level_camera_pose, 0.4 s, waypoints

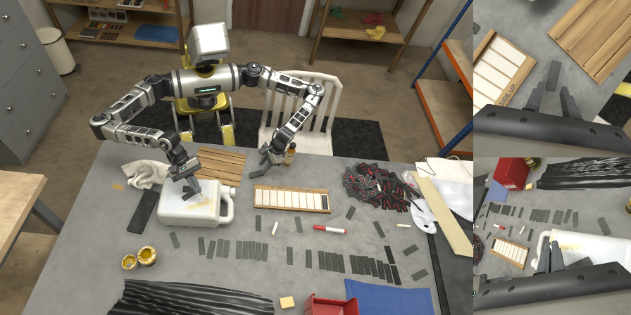R -103 934 529, 46 75 -47, -88 29 -39, 1. L 170 1084 741, -32 94 -11, -33 0 95, 33. Base. Camera 1848, 4 81 59, 100 -4 0
R474733382546575453412529461001 L543771435468594489467500595033 B500500500

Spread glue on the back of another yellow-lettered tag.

R496734405554571455416543466000
